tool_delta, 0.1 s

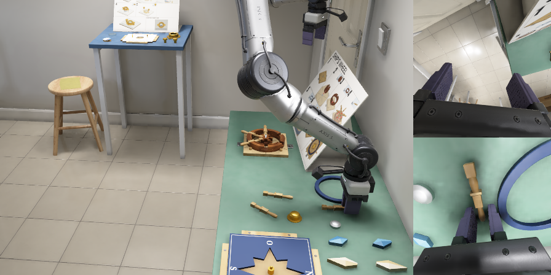R 394 756 968, 0 100 0, 7 0 100, 22. L 413 491 1670, 0 100 -1, -62 -1 -79, 94. Base. Camera 770, 0 49 87, 100 0 0

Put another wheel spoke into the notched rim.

R500500500500500500480 L500500500
